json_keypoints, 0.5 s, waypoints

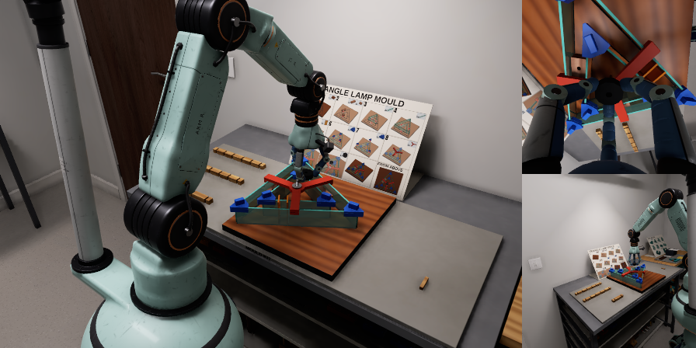R 436 -27 158, 0 -1 -100, -64 77 0, 33, tips 0 -24 147, 21 13 146, -23 13 146. Base. Camera -403 -551 756, 66 54 -52, 61 -79 -5
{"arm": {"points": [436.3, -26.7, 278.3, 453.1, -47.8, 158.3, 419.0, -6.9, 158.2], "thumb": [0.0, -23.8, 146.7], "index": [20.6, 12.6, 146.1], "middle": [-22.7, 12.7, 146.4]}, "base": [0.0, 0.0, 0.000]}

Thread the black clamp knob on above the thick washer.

{"arm": {"points": [441.6, 5.1, 267.8, 455.6, -8.3, 147.8, 428.1, 19.2, 147.8], "thumb": [0.0, -16.8, 143.7], "index": [14.6, 7.6, 143.1], "middle": [-14.7, 7.7, 143.4]}, "base": [-0.1, -0.1, 0.000]}
